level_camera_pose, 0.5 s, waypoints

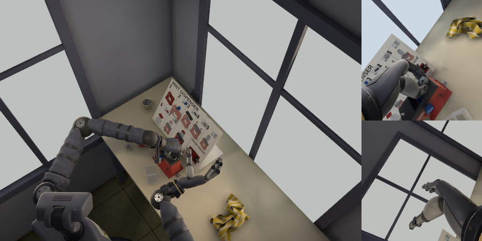R 85 1133 568, 31 -23 92, 95 0 -32, 96, tips 15 -12 123, 21 106 124, 4 106 125, -13 107 122, -28 104 102. L -36 1513 756, -1 100 0, -98 -1 -22, 18, tips 14 -30 124, 23 -64 125, 6 -63 125, -10 -43 56, -22 -42 51. Base. Camera 1686, 0 84 54, 100 0 0
R521783392531477592595500468096t500500500i500500500m500500500r500500500l500500500 L491878439499600500402499478018t500500500i500500500m500500500r500500500l500500500 B500500500

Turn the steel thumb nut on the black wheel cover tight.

L491878439499600500421499562003t501487496i499508498m500506498r500499500
